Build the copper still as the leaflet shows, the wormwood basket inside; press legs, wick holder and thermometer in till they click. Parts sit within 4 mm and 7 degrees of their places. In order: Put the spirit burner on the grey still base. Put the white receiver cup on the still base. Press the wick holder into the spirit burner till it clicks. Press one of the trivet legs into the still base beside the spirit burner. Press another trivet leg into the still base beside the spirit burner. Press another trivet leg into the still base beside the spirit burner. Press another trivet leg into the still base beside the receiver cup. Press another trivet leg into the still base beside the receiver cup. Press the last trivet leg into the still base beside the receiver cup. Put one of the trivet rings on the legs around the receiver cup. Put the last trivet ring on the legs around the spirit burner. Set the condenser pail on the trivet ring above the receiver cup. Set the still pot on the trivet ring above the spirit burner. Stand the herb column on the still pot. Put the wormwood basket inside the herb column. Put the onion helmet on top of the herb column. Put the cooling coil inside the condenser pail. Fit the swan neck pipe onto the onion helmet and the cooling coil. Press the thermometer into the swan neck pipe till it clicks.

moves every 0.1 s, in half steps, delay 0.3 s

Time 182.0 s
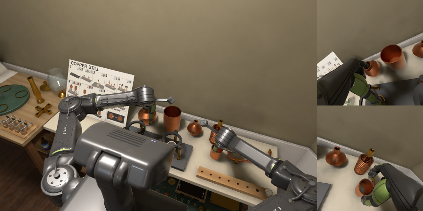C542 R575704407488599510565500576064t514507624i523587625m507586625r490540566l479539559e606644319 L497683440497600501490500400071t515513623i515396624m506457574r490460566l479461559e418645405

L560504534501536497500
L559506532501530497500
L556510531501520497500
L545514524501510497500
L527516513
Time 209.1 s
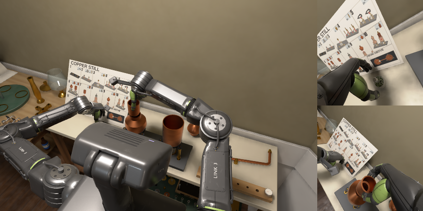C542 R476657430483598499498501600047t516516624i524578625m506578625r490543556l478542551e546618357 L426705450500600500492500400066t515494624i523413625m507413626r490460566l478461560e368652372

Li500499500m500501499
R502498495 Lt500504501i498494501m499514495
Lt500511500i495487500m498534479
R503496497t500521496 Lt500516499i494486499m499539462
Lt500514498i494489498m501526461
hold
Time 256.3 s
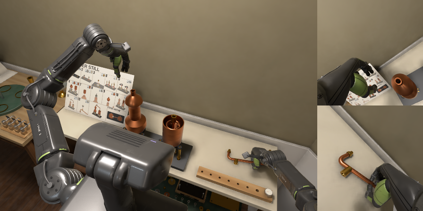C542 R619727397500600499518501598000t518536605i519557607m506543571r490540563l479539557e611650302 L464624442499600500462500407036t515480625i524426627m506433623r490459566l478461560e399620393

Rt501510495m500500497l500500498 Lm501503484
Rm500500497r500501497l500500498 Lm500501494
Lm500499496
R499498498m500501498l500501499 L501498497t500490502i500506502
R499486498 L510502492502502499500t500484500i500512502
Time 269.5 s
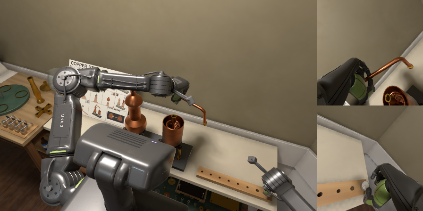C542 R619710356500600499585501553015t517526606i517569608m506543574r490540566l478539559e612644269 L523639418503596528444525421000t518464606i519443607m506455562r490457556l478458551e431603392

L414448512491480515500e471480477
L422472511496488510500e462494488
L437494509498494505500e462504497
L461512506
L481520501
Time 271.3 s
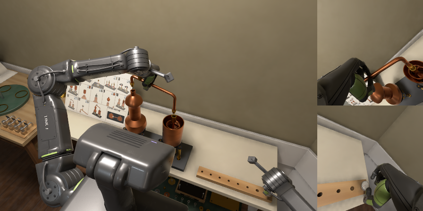C542 R619710356500600499585501553015t517526607i517569609m506543575r490540566l478539559e612644269 L494628422484597517459509409000t518464606i519443607m506455562r490457556l478458551e416599387

Rt499479502i506514501m501552523
Rt498490499i504506499m502535505
Rt498495499m501516500
Rt498498499
Ri500501500
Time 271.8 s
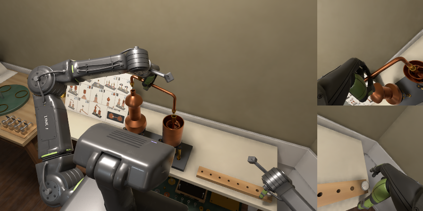C542 R619710356500600499585501553096t517490624i523604625m506600626r490540566l478539559e612644269 L494628422484597517459509409000t518464606i519443607m506455562r490457556l478458551e416599387

Rt500511501i500486501m500488500 L497500499
Rt500514501i500488501 L498504501496498500500
Rt500514501i500488500m500489500 L499510503496496500500
Rt500512500i500490499m500489499 L499514503496496502500
Rt500513500i500488500m500489500 L498514501498498501500
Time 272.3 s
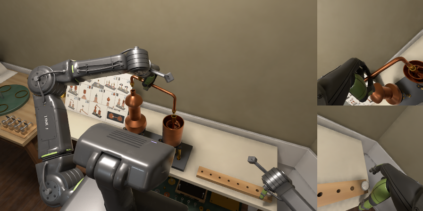C542 R619710356500600499585501553082t515498624i524594626m506596626r490540566l478539559e612644269 L494628422484597516460508409000t518464606i519443607m506455562r490457556l478458551e416599387

Rt500513500i500488500m500488500 L497508499
Rt500505500i500495500m500489500 L495502498
Rt500503500i500495500m500495500
Rt500498500i500499500m501500500 L497498499
Rt500505499i499496499m500498499r500500499
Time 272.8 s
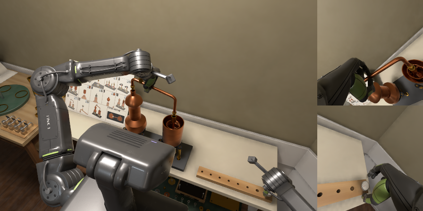C542 R619710356500600499585501553050t515515624i524579625m506581626r490540566l478539559e612644269 L494631422483597514462507408000t518464606i519443607m506455562r490457556l478458551e417600388

Rt500502500i500499500m500498500r500501500 L497498499t503491496i502510494
Rt500508499i500496500m500495499r500500499
Rt500499500i500501500m500500501r500500501
Rt500499500i500501500
Rm500501500
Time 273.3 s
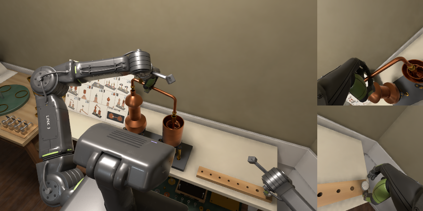C542 R619710356500600499585501553042t515518624i524576625m506576625r490540566l478539559e612644269 L494632422483597514462507408000t518464606i520443607m506455562r490457556l478458551e417600388

L497498497500498500500
L495502498
L495506498498498501500
L496508500
L497508499
L497508497
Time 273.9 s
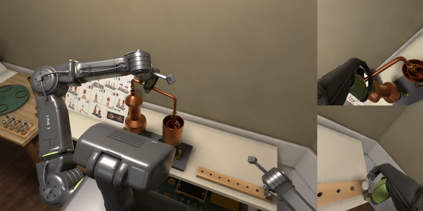C542 R619710356500600499585501553042t515518624i524576625m506576625r490540566l478539559e612644269 L494632422482597514462507408000t519464606i521443607m506455562r490457556l478458551e417600388

L497508497
L497506499
L497506499
L496508500
L496506500
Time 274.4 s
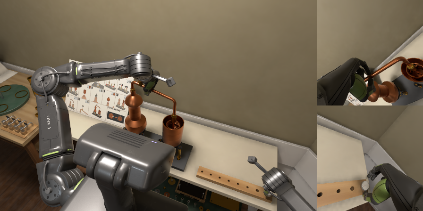C542 R619710356500600499585501553042t515518624i524576625m506576625r490540566l478539559e612644269 L494635422482597513463506407000t519464606i521443607m506455562r490457556l478458551e416601389

L497496499
hold
L497498499
hold
hold
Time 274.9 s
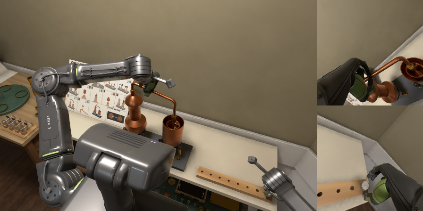C542 R619710356500600499585501553042t515518624i524576625m506576625r490540566l478539559e612644269 L494636422482597513463506407000t519464606i521443607m506455562r490457556l478458551e416602389

hold
R496506500 Lt502493497i500509495
R494516500 Lt501497499i500503498
R496522500 Lt500501500i500499500
R497520499 Lt500503501i500497500
R497512499 Lt500505501i500496500
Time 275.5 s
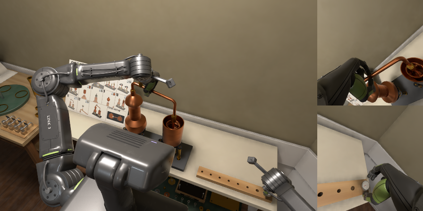C542 R619712356500600499585501553042t515518624i524576625m506576625r490540566l478539559e612644269 L494636422482597513463506407001t519464606i520443607m506455562r490457556l478458551e416602389

Lt499508501i499491500m500501505r500502503l500501501
Li498493500m500502507r500502506l501503503
Rt500505500i500496500m500496500 Lt499503499i498496500m500502507r500502506l501502506
Li498499500m500500506r500500503l501501503
R498498501i500496500m500496500 Lm500500505r500500502l500500502
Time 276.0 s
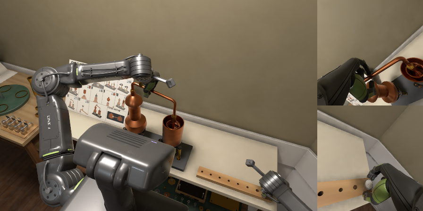C542 R619715356500600499585501553042t515518624i524576625m506576625r490540566l478539559e612645271 L494636422482597513463506407013t518473607i519434607m506456567r490459559l478459552e416602389

Rt500503500i500496500m500496500 Lr500500502l500500502
Rt500503500i500496500m500496500
Rt500503500i500496500m500496500 Lr500500502
Rt500503500i500496500m500496500 Lr500500502l500500502
Rt500499500i500496500m500501500 Lr500500502
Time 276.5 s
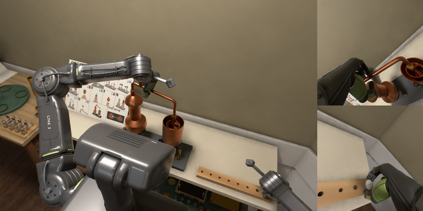C542 R619716356500600499585501553031t515524624i524570625m506570625r490540566l478539559e612645271 L494636422482597513463506407013t518473606i517433607m506457574r490460563l478460557e416602389

Rt500502500i500499500m500499500
Rt500508498i499498499m500497499r500500498l501500499 Ll501500501
Rt501511498i499497499m500495499r500500497l501501497
Rt501508498i500497499m500497499r500500497
Rt501508498i500496499m500496498r500500497l501500497
Rr500500497l500500498 Ll500501500
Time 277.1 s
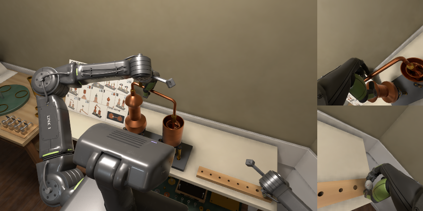C542 R619716356500600499585501553027t515525624i524567625m506567625r490540566l478539559e612645271 L494636422482597513463506407013t518473606i517433607m506457574r490460566l478461559e416602389

Rt500510498i499495499m500494498r500500497l500500498
Rr500500497l500500498
Rr500500497l500501498
Rt500511498l500501498 Ll501500501
Ri499495499r500501498l500501498
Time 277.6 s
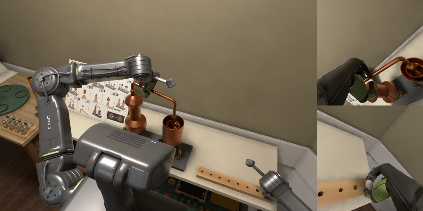C542 R619716356500600499585501553026t516526624i524567625m506567625r490540561l479540555e612645271 L494636422482597513463506407013t518473606i517433607m506457574r490460566l479461559e416602389

L495500498
Rl500501499
Rt501512497r499501499
Ri499494498 Ll500499500
Rr499501499
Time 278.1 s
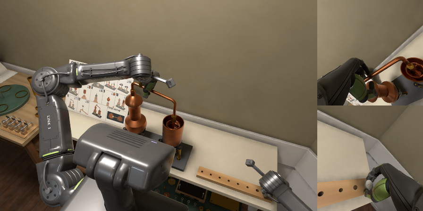C542 R619716356500600499585501553025t515526624i523567625m507567625r491541557l478541551e612645271 L494636422482597513463506407013t518473606i517433607m506457574r490460566l479461560e416602389

Rm499494498r500502499
R497490499t500513497 L499494498
R497478499m500493498 L500482496
R497454499 L501460491
R497428497 L501434487
R493408499 L486422478501500497500t498512502i498488501
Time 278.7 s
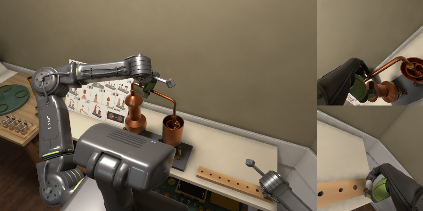C542 R619715356500600499585501553025t515527624i523567625m506567625r490543556l478542551e612645270 L494635422482597513463505407013t518473606i517433607m506457574r490460566l479460560e417601389

R488398503 L456426468498500496500t498515510i498480514
R479394507499502498500 L426446464495500493500t498520516i498476517e439494474
R469392513 L406472462494502490500t500517514e416510475
R460396519500498500500 L398492463491502489500t501511507i500494504
R454402524500494500500 L397506465489500489500t500504502
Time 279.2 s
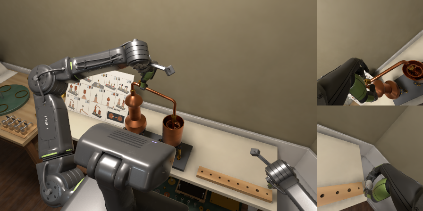C542 R618696357500600499585501553025t515526624i523567625m506567625r490543556l478542551e612643268 L491620417483598513463506407029t516483610i515421613m506457574r490460566l479460560e415597385

R446412527500488500500 L399512466488500488500t500502501
R439418530498480501500 L398516465490500487500
R430426534498474501500 L405518466492502490500t499501500
R422434537500474500500 L416522470493500494500
R417442539500474500500 L438522476
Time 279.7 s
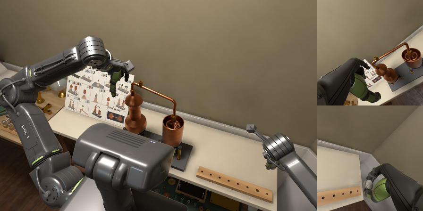C542 R607670362500600500583500556025t515526624i523567625m506567625r490543556l478542551e612633276 L465618408494600505463502407053t516499624i515405625m506457574r490460566l479460560e391606379

R414450543500472500500 L464518487
R415458545500472500500e478452555 L486510493
R413462545501472502500 L498504496
R412462544501474502500 L501500497
R410462544501474502500
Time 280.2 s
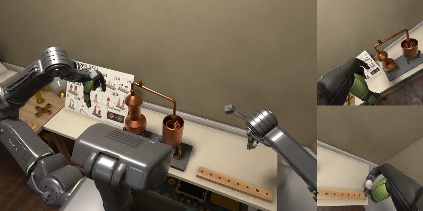C542 R586653373501600499566500575025t515526624i523567625m506567625r490543556l478542551e609621291 L446624401500600501463501407054t515500624i515405625m506457574r490460566l479460560e375620373

R410462544500472500500
R409462542500472500500e459464556
R409462542501474502500e454466556
R411460542501474502500e452470557
R412462544501472502500e450476558
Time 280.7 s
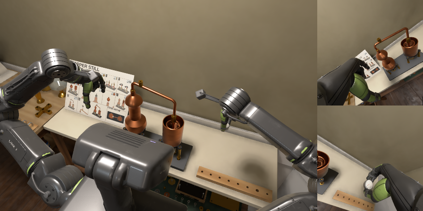C542 R560642387501600498543501590025t515526624i523567625m506567625r490543556l478542551e597608310 L446625401499600500463500407054t515500624i515405625m506457574r490460566l479460560e374620373

R412462544503472501500e445480556
R412462544502474499500e441482555
R412462544500474500500e436484555
R412462544501472502500e433486552
R414462543501472502500
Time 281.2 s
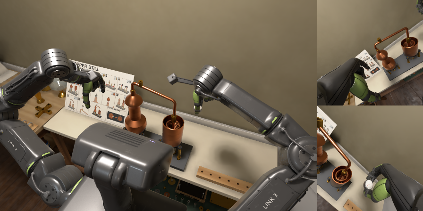C542 R537633399500600499521501598025t515526624i523567625m506567625r490543556l478542551e586602323 L446625401499600500463500407054t515500624i515405625m506457574r490460566l479460560e374620373

R413462541501474502500
R411462542503474501500
R412464544503474501500
R414466543500474500500
R420472538500480500500
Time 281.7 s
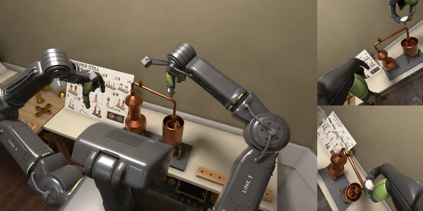C542 R513623412500600498496502600025t515526624i523567625m506567625r490543556l478542551e567599337 L446625401499600500463500407054t515500624i515405625m506457574r490460566l479460560e375620373

R433478532503490501500
R450484525
R466492517
R482498508
R492502501
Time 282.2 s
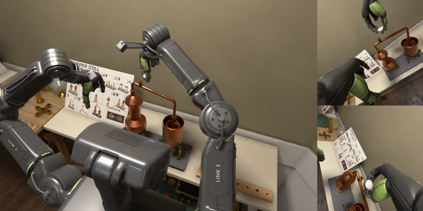C542 R491615423501600498477502597025t515526624i523567625m506567625r490543556l478542551e540600347 L446625401499600500463500407054t515500624i515405625m506457574r490460566l479460560e375620373

R499502498
hold
hold
hold
hold
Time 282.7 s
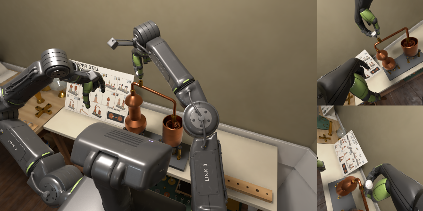C542 R485615426500600499477501597025t515526624i523567625m506567625r490543556l478542551e531601348 L446625401499600500463500407054t515500624i515405625m506457574r490460566l479460560e375620373

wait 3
R504498494 L503496497
R506498493 L505496496
hold
hold
L503498497
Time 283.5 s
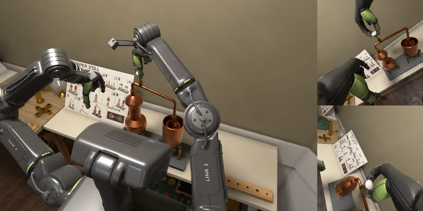C542 R485615426500600499477501597025t515526624i523567625m506567625r490543556l478542551e531601348 L446625401499600500463500407054t515500624i515405625m506457574r490460566l479460560e375620373

hold
R502500495
R502502495
R502504495
R502508495t500514496i500495499
R502508495
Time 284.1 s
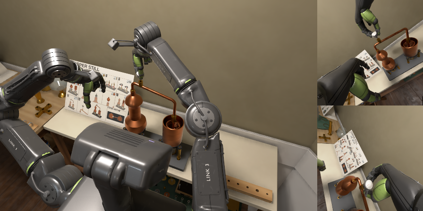C542 R486615426500600499477501597025t515526624i523567625m506567625r490543556l478542551e533601348 L447625401499600500463500407054t515500624i515405625m506457574r490460566l479460560e375619373

R503508497497498499500
R501508497497498497500
R498510496
R500498496500500500500
R503494497
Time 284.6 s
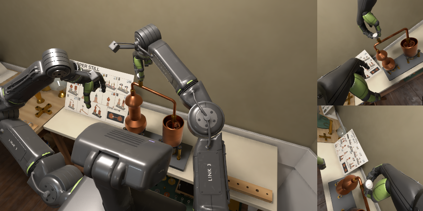C542 R486617426501600498476502597025t515527624i524567625m506567625r490543556l478542551e534601348 L447625401499600500463500407054t515500624i515405625m506457574r490460566l479460560e375619373

hold
hold
hold
hold
hold
R500498496499502498500t502521494i499490498m499489496r500500501
